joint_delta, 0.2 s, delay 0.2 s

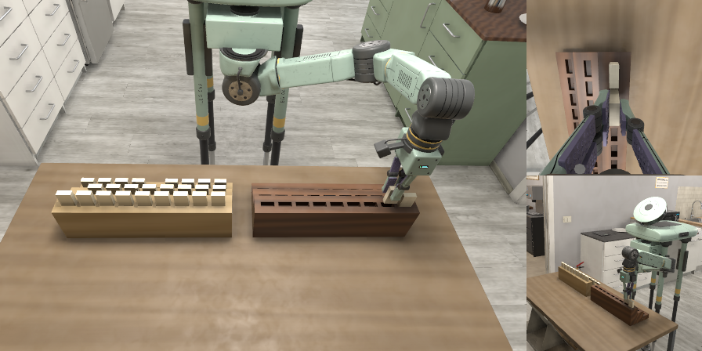R joints -82 108 72 82 74 109 85, 642 336 154, 0 0 -100, 100 0 0, 11. Torso joints 571. Base. Camera 1135 -19 742, -67 8 -74, 4 100 7

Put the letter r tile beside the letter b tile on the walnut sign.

R499495502507502496495489 B500500500
